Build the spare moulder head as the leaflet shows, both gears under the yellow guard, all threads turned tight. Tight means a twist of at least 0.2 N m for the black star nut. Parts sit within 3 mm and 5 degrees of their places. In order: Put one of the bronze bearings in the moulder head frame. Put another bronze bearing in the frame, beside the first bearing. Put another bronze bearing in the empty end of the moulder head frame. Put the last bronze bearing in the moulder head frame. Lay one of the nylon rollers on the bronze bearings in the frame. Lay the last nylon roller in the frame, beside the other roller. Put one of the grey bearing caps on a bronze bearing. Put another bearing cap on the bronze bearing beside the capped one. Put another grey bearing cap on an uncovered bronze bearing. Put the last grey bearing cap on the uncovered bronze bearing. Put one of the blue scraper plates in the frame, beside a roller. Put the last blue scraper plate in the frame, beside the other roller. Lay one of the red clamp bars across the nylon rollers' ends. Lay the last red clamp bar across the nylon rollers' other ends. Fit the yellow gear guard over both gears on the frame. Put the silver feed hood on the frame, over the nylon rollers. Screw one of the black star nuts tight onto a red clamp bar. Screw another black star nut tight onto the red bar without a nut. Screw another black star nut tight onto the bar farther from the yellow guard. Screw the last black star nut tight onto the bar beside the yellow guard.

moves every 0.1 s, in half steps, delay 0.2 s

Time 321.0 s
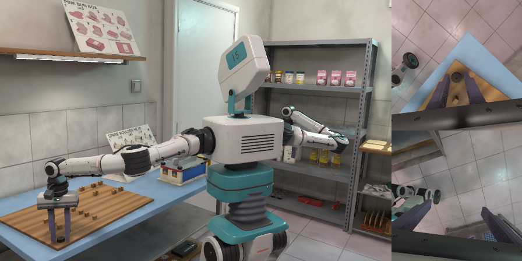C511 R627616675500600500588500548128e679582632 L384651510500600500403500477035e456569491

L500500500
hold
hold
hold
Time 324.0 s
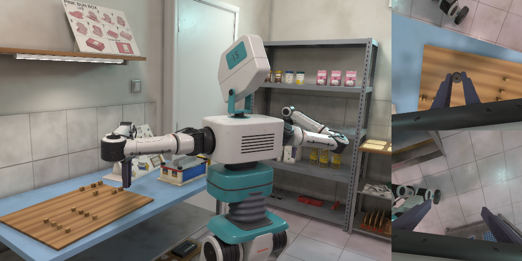C511 R627616675500600500588500548128e679582632 L427630596500600500484500401024e431567518

L544488600502458499500
L541486600501460502500
L541488600501460502500
L541488600502460499500
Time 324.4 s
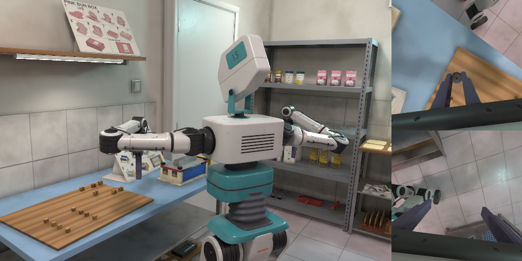C511 R627616675500600500588500548128e679582632 L437627620500600499518499402024e422566547

L541488600502462499500
L541486600503464500500
L541486600501464502500
L544486600501466502500
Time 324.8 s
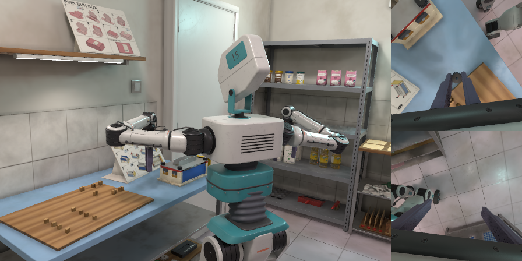C511 R627616675500600500588500548128e679582632 L445625639500600499542499409024e422565566

L544488600503468500500
L543488598503470500500e544484590
L543486598502470499500
L544486600503472500500
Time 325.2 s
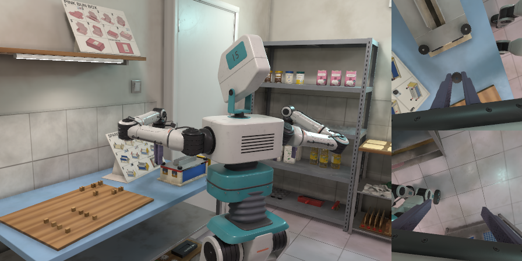C511 R627616675500600500588500548128e679582632 L455622661500600499564499423024e428563588

L544488600503474500500
L544492597501474502500
L542494594501476502500
L535498579503482500500
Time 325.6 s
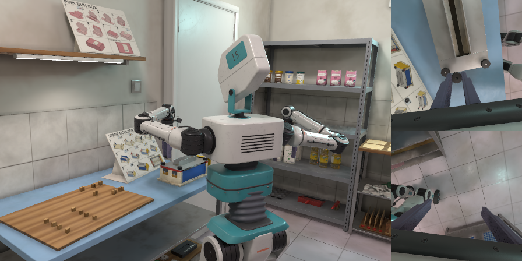C511 R627616675500600500588500548128e679582632 L464619682501600499579499438024e442560608

L525498559503488500500
L512500531503494500500
L503500510
hold
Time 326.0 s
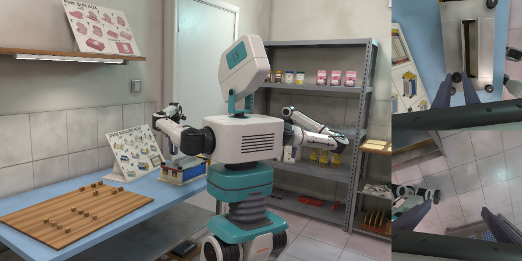C511 R627616675500600500588500548128e679582632 L472619697500600499586499448024e461559623

L499500498500500500500
L500500500 B501500499
B507500490
B519500473
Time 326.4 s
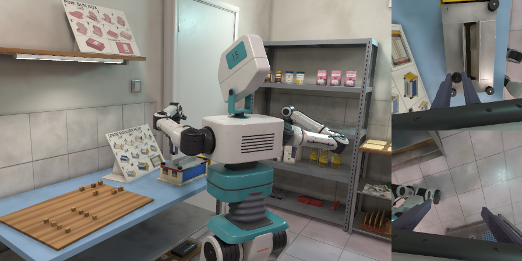C511 R627616675500600500588500548128e679582632 L472619698500600500586500449024e462559624

Re504492495 L501502504 B531499456
R501502504 L502504506 B539498444
B542497440
R502500499 B540498443
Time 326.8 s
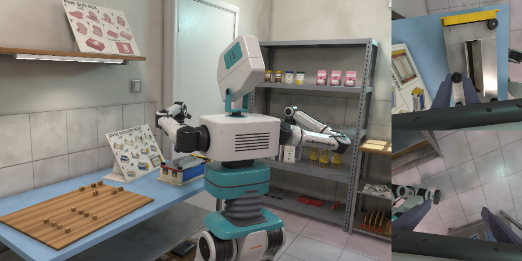C511 R632616676500600500592500540128e679581629 L480619714500600500581500441024e463559637

B532499454
B520499470
B508499488
R499500498 L499498496
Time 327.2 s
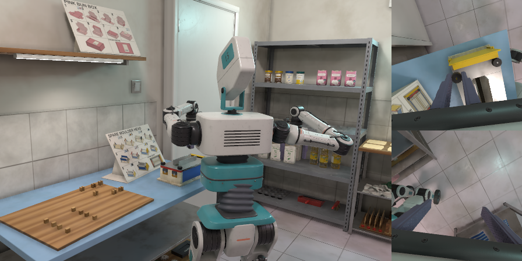C511 R641616678500600500597500525128e680581623 L496619739500600499570500429024e468559668

hold
L497500500
hold
hold
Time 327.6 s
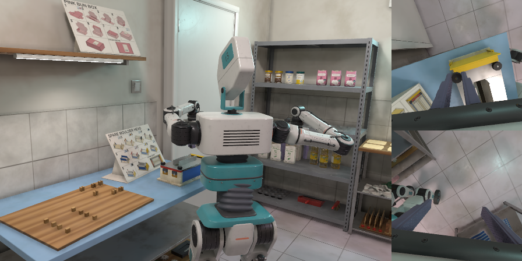C511 R641616678500600500597500524128e680581622 L497619740500600500570500428024e469559671

hold
hold
L487506487500494500500
L479514476500490500500
L480524477500490500500
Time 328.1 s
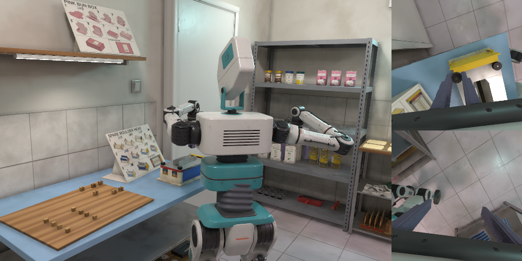C511 R642616678500600500597500524128e680581622 L497619740500600500570500429024e467559670

L486532485
L495534494
L499530498
L500524500
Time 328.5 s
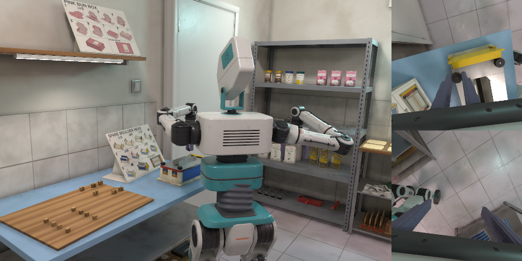C511 R641616678500600500597500524128e680581622 L493624736500600500574500433024e460562669

L500520500
L500518500
hold
L500520500497500500500
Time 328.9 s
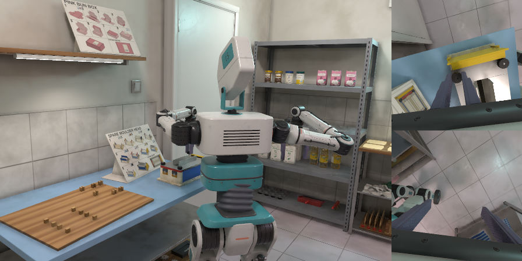C511 R642616678500600500597500524128e680581622 L493627736500600501574501433024e460564669

hold
hold
L500504500
L500490500
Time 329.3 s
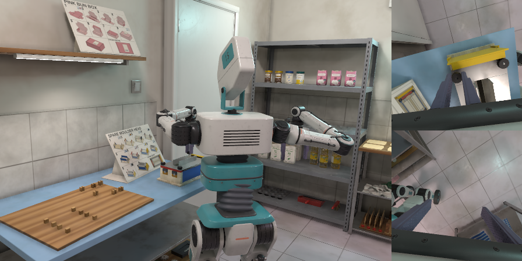C511 R642616678500600500597500524128e680581622 L493627736500600500574500433024e460564669

L500476500
L500464500
L500462500
L500468500
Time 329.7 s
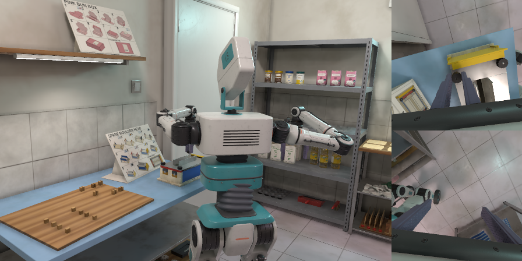C511 R642616678500600500597500524128e680581622 L493624736500600500574500433024e460562669

L500480500
hold
hold
hold
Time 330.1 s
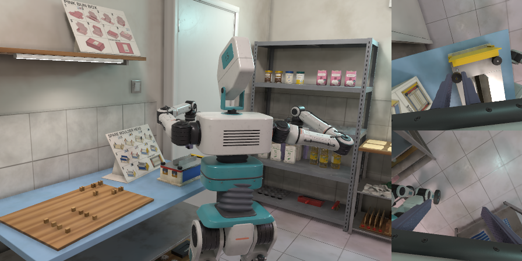C511 R642616678500600500597500524128e680581622 L493619736500600500574500433024e461559669

L509514508
L515528516500502500500
L517532519
L516526518501498502500
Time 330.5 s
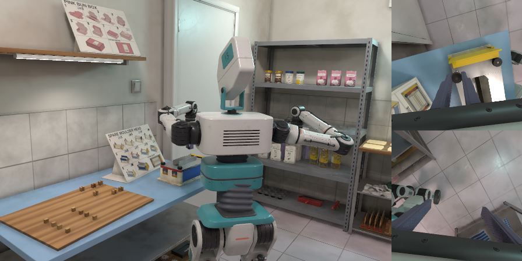C511 R642616678500600500597500524128e680581622 L495622737500600499574500432024e464561670

L510516510
hold
L498500501502500499500
hold
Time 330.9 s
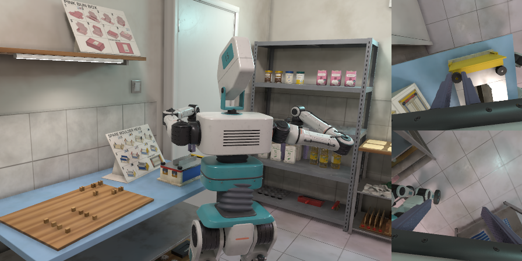C511 R642616678500600500597500524128e680581622 L497625740499600500574500433024e468562671

hold
L489502486
L478504474
L481512479
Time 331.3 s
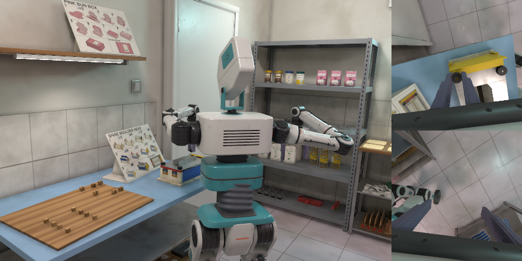C511 R642616678500600500597500524128e680581622 L497625740500600500574500433024e467563671

L493520490
L499524498497500500500
L500524500
L500514500
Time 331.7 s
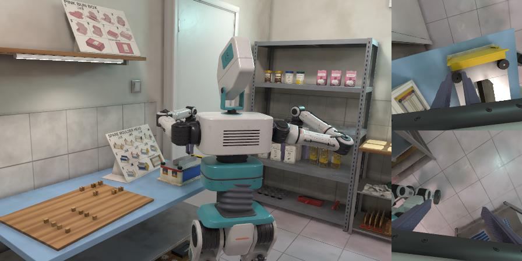C511 R642616678500600500597500524128e680581622 L494628736500600500574500433024e460564669

L500504500
hold
hold
L500504500500500500510
L500504500500500500508
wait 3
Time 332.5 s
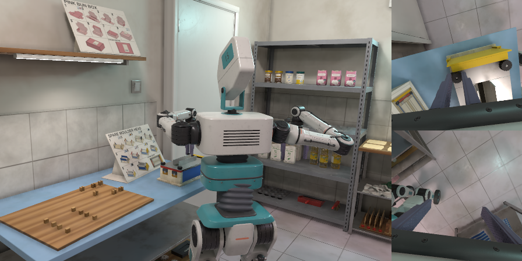C511 R642616678500600500597500524128e680581622 L494631736500600500574500433024e460565669

hold
L500494500
L500490500
L500488500
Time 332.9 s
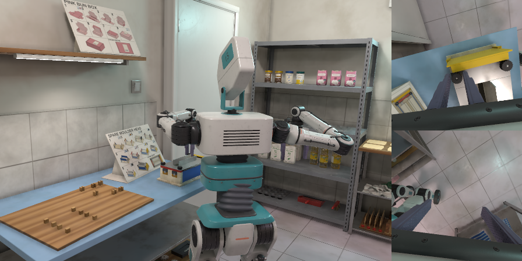C511 R642616678500600500597500524128e680581622 L494631736500600500574500433032e460565669

hold
hold
hold
L500502500500500500481
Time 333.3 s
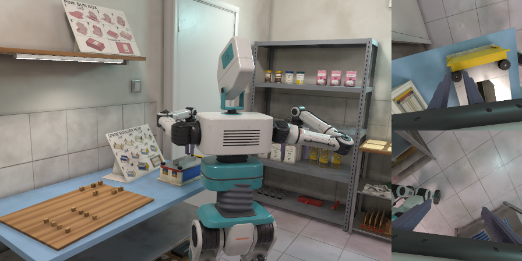C511 R642616678500600500597500524128e680581622 L494629736500600500574500433032e460565669

hold
L500500500
hold
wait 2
L500500500
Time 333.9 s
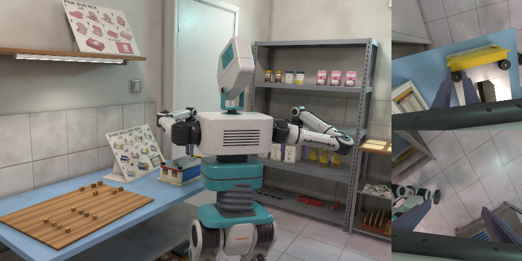C511 R642616678500600500597500524128e680581622 L494629736500600500574500433024e460565669

L500502500
L500504500
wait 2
L500504500500546500500
L500504500500594500500
L500504500500612500500
L500504500500612500500
L500504500500612500500
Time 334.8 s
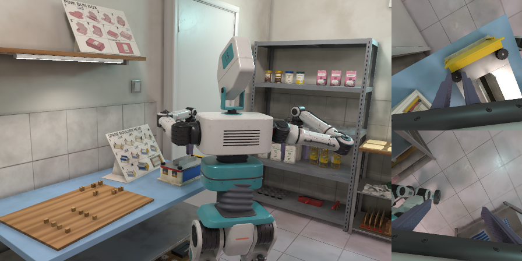C511 R642616678500600500597500524128e680581622 L494629736500600500548500412024e460565669

L500504500500614500500
L498504501500614500500
L498504501500612500500
L500502503500612500500
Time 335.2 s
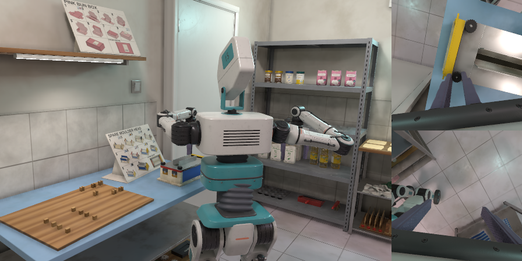C511 R642616678500600500597500524128e680581622 L494630736500600500467500405024e461565669

L500502503500614500500
L500502503502614499500
L500502503502612499500
L501502502500612500500
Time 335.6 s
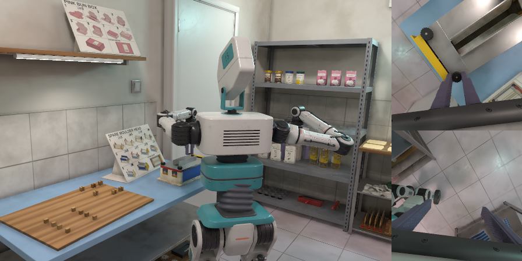C511 R642616678500600500597500524128e680581622 L494630736500600500404500471024e460565669

L501502502500612500500
L501502502500614500500
L501502502500614500500
L501502502500612500500
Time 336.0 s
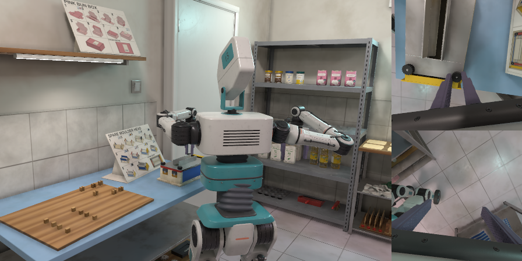C511 R642616678500600500597500524128e680581622 L493630736500600500409500542024e460565669

L501502502500612500500
L501502502500614500500
L501502502500612500500
L501502502500612500500
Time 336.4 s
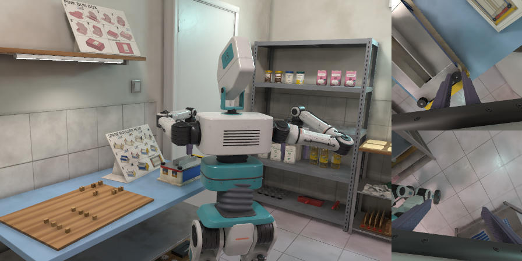C511 R642616678500600500597500524128e680581622 L493630736500600500470500595024e460565669

L501502502500612500500
L503502500500612500500
L503502500500612500500
L503502500500612500500
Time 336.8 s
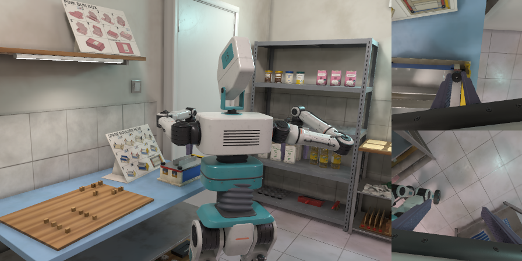C511 R642616678500600500597500524128e680581622 L493630736500600500560500580024e460565669

L501502502500612500500
L500502500500612500500
L500502500500604500500
L500502500500566500500
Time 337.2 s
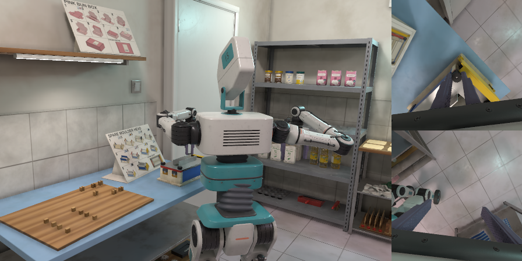C511 R642616678500600500597500524128e680581622 L494630736500600500600500509024e460565669

hold
hold
hold
L500502500500500500510
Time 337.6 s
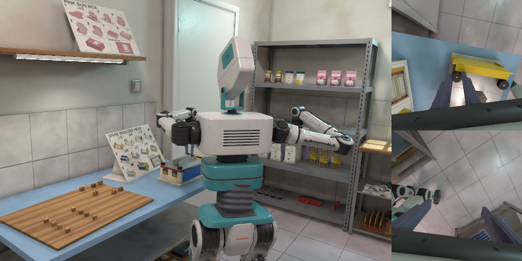C511 R642616678500600500597500524128e680581622 L494630736500600500595500470024e460565669

L500502500500500500508
hold
hold
hold
hold
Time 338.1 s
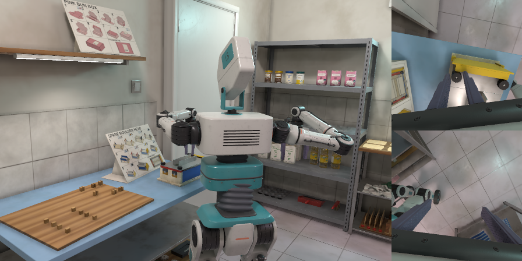C511 R642616678500600500597500524128e680581622 L494630736500600500595500470032e460565669

L500498500500474500500
L500498500500430500500
L500500500500400500500
L500500500500390500500
L500500500500388500500
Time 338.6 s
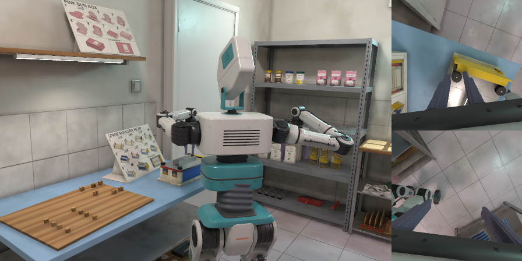C511 R642616678500600500597500524128e680581622 L494630736500600500600500494032e460565669

L500500500500388500500
L500500500500390500500
L500500500500390500500
L500500500502388499500
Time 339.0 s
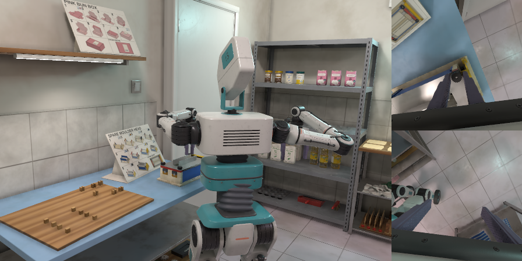C511 R642616678500600500597500524128e680581622 L494630736500600500572500569032e460565669

L501500502502388499500
L500500500500388500500
L500500500499388498500
L500500500500388500500
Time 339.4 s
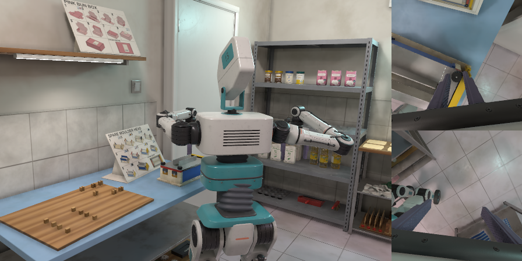C511 R642616678500600500597500524128e680581622 L494630736500600500487500599032e460565669

L500500500500388500500
L500500500500390500500
L500500500500390500500
L500500500500388500500
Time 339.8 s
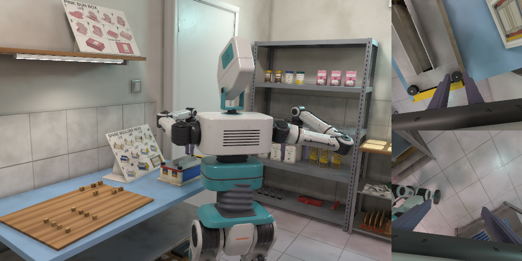C511 R642616678500600500597500524128e680581622 L494630736500600500424500565032e460565669

L500500500500388500500
L500500500500388500500
L500500500500388500500
L500500500500388500500
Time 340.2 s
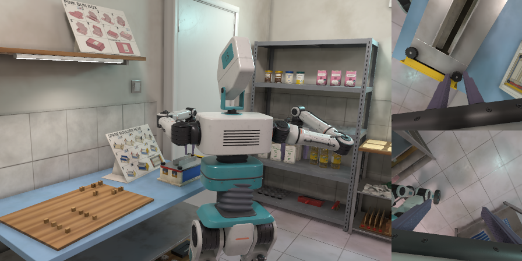C511 R642616678500600500597500524128e680581622 L494630736500600500403500477032e460565669

L500500500500388500500
L500500500500390500500
L500500500500390500500
L500500500500388500500
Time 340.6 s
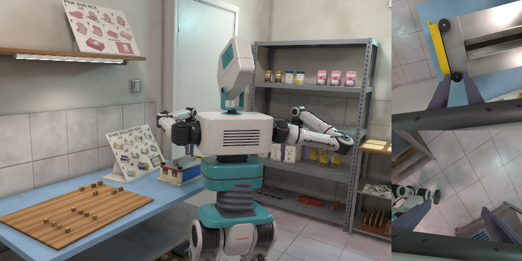C511 R642616678500600500597500524128e680581622 L494630736500600500443500418032e460565669

L500500500498388501500
L500500500498388501500
L500500500500388500500
L500500500500414500500
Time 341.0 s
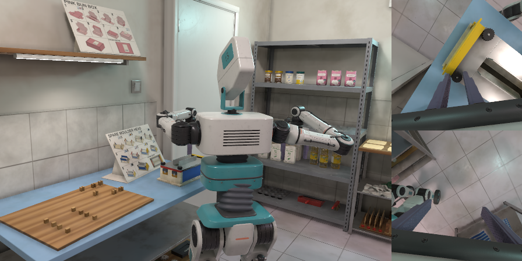C511 R642616678500600500597500524128e680581622 L494630736500600500523500403032e460565669

L500500500500458500500
hold
hold
hold
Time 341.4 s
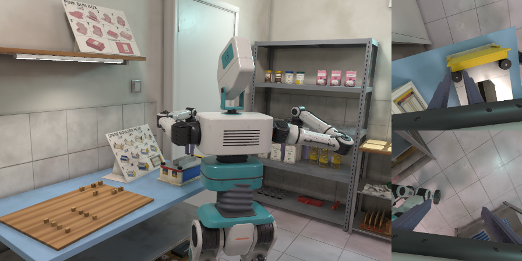C511 R642616678500600500597500524128e680581622 L494630736500600500574500433032e460565669

L500500500500500500481
hold
hold
hold
hold
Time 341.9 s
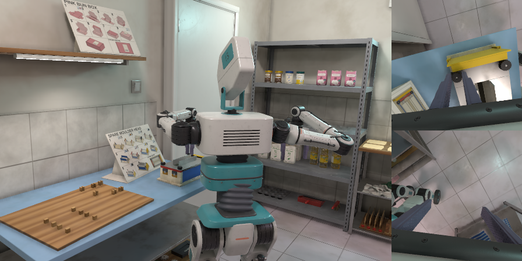C511 R642616678500600500597500524128e680581622 L494630736500600500574500433026e460565669

hold
L500500500500526500500
L500500500500570500500
L500500500500600500500
L500500500500610500500
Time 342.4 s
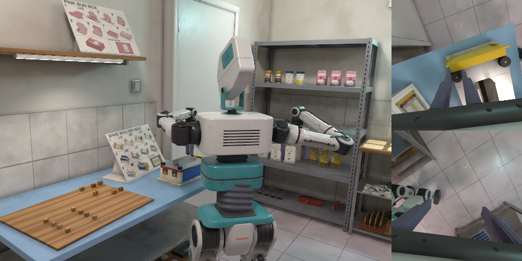C511 R642616678500600500597500524128e680581622 L494630736500600500564500423026e460565669

L498500501500612500500
L498500501500612500500
L498500501500610500500
L498500501500610500500
